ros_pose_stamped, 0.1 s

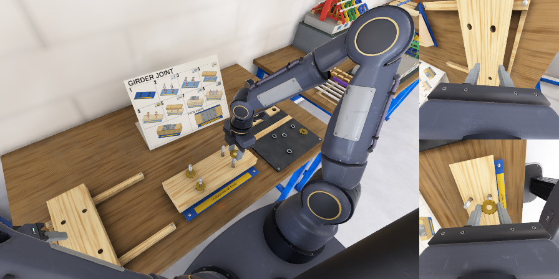R 362 -182 135, 0 0 -100, -100 9 0, 36. L 430 408 98, 12 -42 -90, 5 91 -42, 42. Base. Camera 43 192 760, 51 -41 -76, -59 -80 3
right_pose: {position: {x: 0.3623, y: -0.1823, z: 0.1354}, orientation: {x: 0.673, y: -0.740, z: 0.000, w: 0.002}}
right_gripper: {position: 0.0358}
left_pose: {position: {x: 0.4302, y: 0.4078, z: 0.0980}, orientation: {x: 0.013, y: 0.974, z: -0.216, w: 0.063}}
left_gripper: {position: 0.0420}
base: {forward: 0.0000, left: 0.0000, turn_left: 0.000}

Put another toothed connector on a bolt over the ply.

right_pose: {position: {x: 0.3619, y: -0.1821, z: 0.1240}, orientation: {x: 0.673, y: -0.740, z: 0.000, w: 0.001}}
right_gripper: {position: 0.0262}
left_pose: {position: {x: 0.4302, y: 0.4078, z: 0.0980}, orientation: {x: 0.013, y: 0.974, z: -0.215, w: 0.063}}
left_gripper: {position: 0.0419}
